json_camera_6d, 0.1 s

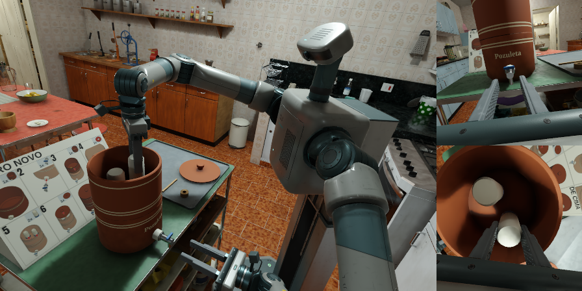R -261 60 763, -10 88 46, -48 -45 75, 47. L -90 327 748, -90 -28 32, 42 -38 83, 44. Base. Camera 1543, 10 -88 -46
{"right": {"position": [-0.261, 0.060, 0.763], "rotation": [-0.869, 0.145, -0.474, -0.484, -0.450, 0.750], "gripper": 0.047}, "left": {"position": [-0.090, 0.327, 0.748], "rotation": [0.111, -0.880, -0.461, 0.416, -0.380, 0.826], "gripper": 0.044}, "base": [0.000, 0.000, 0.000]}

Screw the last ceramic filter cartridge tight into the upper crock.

{"right": {"position": [-0.261, 0.061, 0.764], "rotation": [-0.991, -0.133, 0.031, 0.089, -0.455, 0.886], "gripper": 0.037}, "left": {"position": [-0.090, 0.327, 0.748], "rotation": [0.111, -0.880, -0.461, 0.416, -0.380, 0.826], "gripper": 0.044}, "base": [0.000, 0.000, 0.000]}
